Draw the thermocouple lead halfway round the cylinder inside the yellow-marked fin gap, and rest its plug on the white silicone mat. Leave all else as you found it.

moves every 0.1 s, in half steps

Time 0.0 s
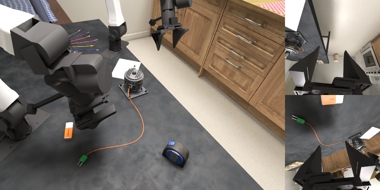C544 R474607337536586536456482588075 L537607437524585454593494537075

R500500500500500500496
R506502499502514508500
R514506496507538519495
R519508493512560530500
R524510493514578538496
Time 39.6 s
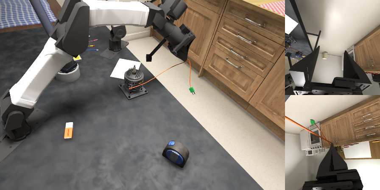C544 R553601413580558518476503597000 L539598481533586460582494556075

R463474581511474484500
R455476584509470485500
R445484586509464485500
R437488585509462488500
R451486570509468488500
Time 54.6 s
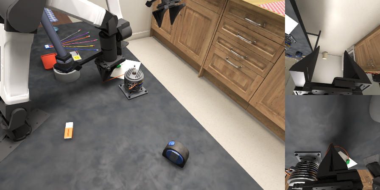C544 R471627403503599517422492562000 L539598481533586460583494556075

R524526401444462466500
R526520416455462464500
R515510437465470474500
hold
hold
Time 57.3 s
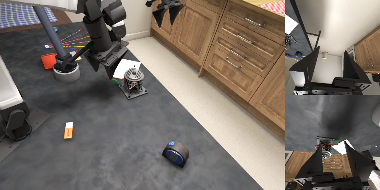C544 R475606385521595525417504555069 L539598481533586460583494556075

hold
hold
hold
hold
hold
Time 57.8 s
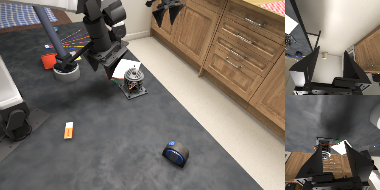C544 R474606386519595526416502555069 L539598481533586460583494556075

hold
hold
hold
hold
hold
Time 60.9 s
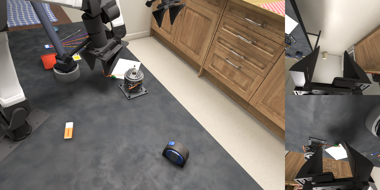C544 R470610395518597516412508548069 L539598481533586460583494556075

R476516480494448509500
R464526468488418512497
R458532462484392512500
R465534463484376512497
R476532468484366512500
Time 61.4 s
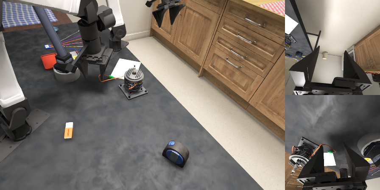C544 R465615389505599514400505502060 L539598481533586460583494556075

R486528473484362508497
R492524479484360505500
R495520484485364502497
R495514489488372500500
R489510486490390499497
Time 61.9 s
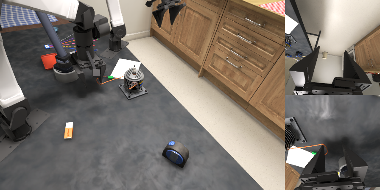C544 R464619387497600506425502433051 L539598481533586460583494556075

R480506479492412498500
R470502474492440498497
R461498467
R459500467491482508497
hold
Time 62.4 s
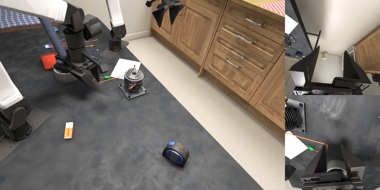C544 R464619386504600507451508413046 L539598481533586460583494556075

R460506466489498516497
R460506468487500517500
R473502479493500511497
hold
R490500495498500504497
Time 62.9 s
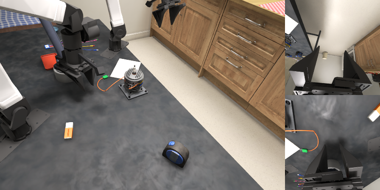C544 R460619383498600502451501413037 L539598481533586460583494556075

hold
hold
R507500512499532503500
R518500526501562502500
R527500540502592503500
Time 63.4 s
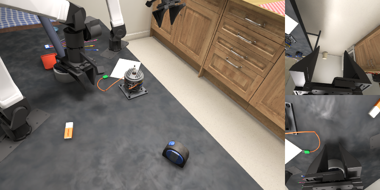C544 R461619385498600501441500419037 L539598481533586460583494556075

R528502546504610502500
R526504550504618502500
R522504552504622502500
R520506556504624502500
R517506558504626500500
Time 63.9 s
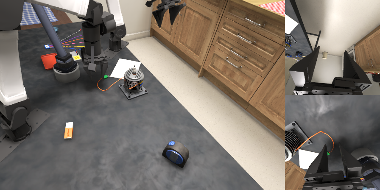C544 R468619394499600504405500470037 L539598481533586460583494556075

R512510558504626500500
R508514559504626500500
R509520560504626500500
R508526563504628500500
R507530566503628498500
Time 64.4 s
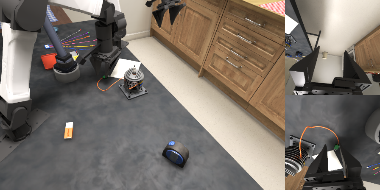C544 R470622404502600506405500531037 L539598481533586460583494556075

R505532565505622497500
R504524552502596496500
R504514533502566496500
hold
hold
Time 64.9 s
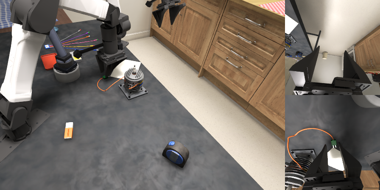C544 R470626412506600506433499575037 L539598481533586460583494556075

R507514515501520497500
R510524520501524497500
R510532520501522497500
R509530515501518497495
R506524510
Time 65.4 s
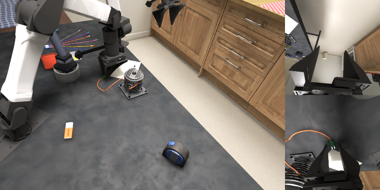C544 R471630414506600505441500581032 L539598481533586460583494556075

R506518506
hold
hold
hold
R504504502499502498494
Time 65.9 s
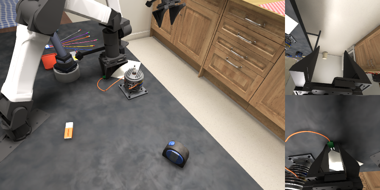C544 R471631415506600505442499582030 L539598481533586460583494556075

hold
R503504501499502498494
hold
R503504501499502498494
hold
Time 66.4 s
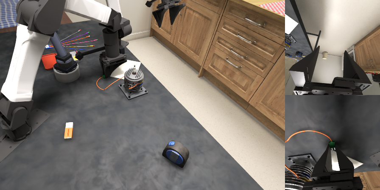C544 R471631415506600505443499582016 L539598481533586460583494556075

R504504500499502498494
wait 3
R503490501499498498500
R505476504499492498500
R509474511499474498500
R511480514497454499500
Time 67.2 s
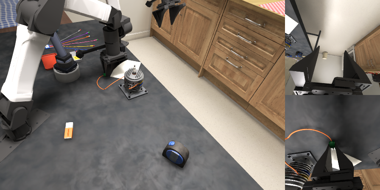C544 R472628417508599507441499581015 L539598481533586460583494556075

R512492516496436500500
R512498516494424501500
R513498518495418503500
R514498519497414502500
R519500519497414502500
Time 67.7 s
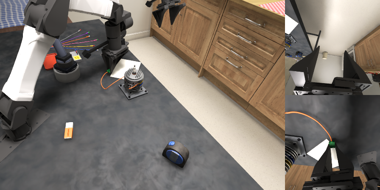C544 R476627422506599509415501553015 L539598481533586460583494556075

R522502517497418502500
R530504510496446505500
R533504501496480505500
R528504492496516505500
R519504481496544505500
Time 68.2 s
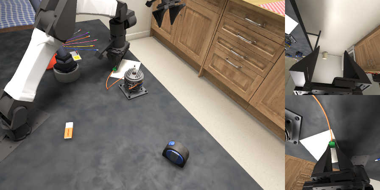C544 R482627425504599510404501528015 L539598481533586460583494556075

R511506479498562504500
R506510480498572504500
R505518485498562501500
R505522490499546498500
R505518497499530498500
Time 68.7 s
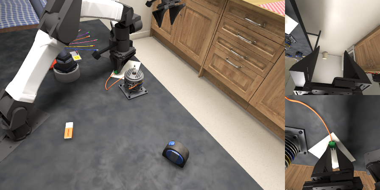C544 R483629421504600507417499555015 L539598481533586460583494556075

hold
hold
R508504505502506496510
R508504505502504496505
hold
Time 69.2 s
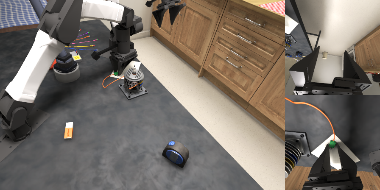C544 R484630420505600505422501563024 L539598481533586460583494556075

R505506509
R505506509503502498512
hold
R500506512
hold
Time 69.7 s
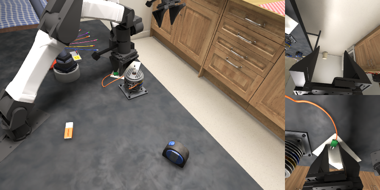C544 R484630420506600505422502563032 L539598481533586460583494556075

R500502512
R501488513
R503472512504502500503
R500458512
R494450501503502501503
R487442494506506499500
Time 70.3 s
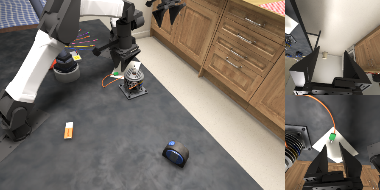C544 R486625422508599508422501563038 L539598481533586460583494556075

R484430489514508492500
R484420489525510483500
R486418492532512476503
R490422499540510469500
R495424503544510464500
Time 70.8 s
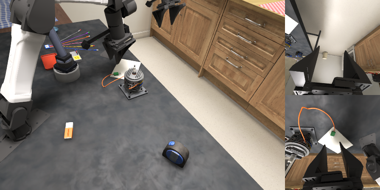C544 R481610417518596520425500567041 L539598481533586460583494556075

R499426506547508462500
R503428505546506460503
R505430504547504457500
R504432502547502457500
R503434501547500457500
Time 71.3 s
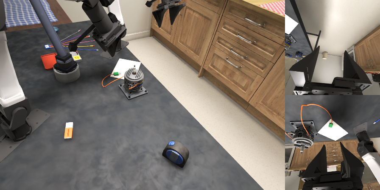C544 R477600414536585539427499568044 L539598481533586460583494556075

R504436502543498459500
R509448506533498466500
hold
hold
R513486511508500490500
